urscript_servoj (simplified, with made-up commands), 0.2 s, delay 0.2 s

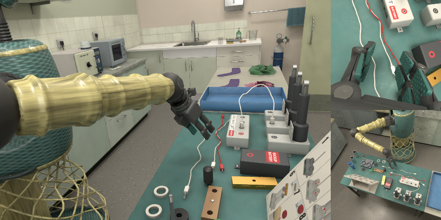R joints 116 60 60 122 80 46 29, 725 -206 137, 47 33 -82, 59 -81 1, 50. Torso joints 519. Camera 571 -953 519, 4 93 -36, 99 -8 -9
servoj([2.0222, 1.0536, 1.0451, 2.1269, 1.3882, 0.8011, 0.5147])
rq_move(142)
set_torso([0.519])

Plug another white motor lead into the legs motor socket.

servoj([2.0852, 1.0655, 1.0257, 2.0658, 1.7014, 1.0324, 0.1127])
rq_move(133)
